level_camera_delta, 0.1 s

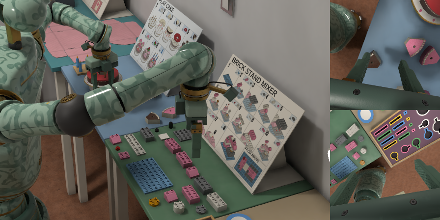R 73 742 1106, 0 100 0, 6 0 -100, 110. L -222 970 1796, 0 100 0, 82 0 58, 56. Base. Camera 1081, 0 51 86, 100 -1 0

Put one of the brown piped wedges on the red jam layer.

R500500500 L509533452499529500500 B500500500
